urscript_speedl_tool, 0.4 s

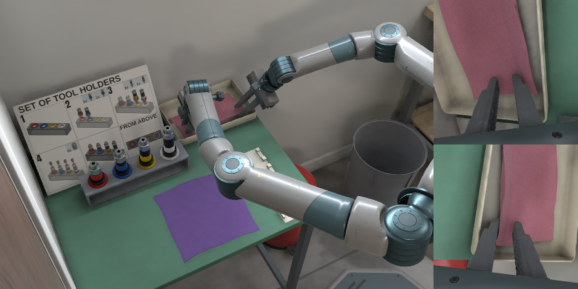R 98 1336 1278, -48 86 15, -42 -38 83, 22. L -89 1340 1199, -16 94 30, 43 34 -84, 22. Base. Camera 1366, 1 77 64, 100 -1 0

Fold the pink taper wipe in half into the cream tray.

speedl(in_tool([0.010, -0.003, -0.107, 0.02, 0.01, 0.01]), a=5) # right
rq_move(210) # right
speedl(in_tool([-0.006, 0.008, -0.104, -0.01, 0.00, 0.00]), a=5) # left
rq_move(210) # left
set_base([0.000, 0.000, 0.000])
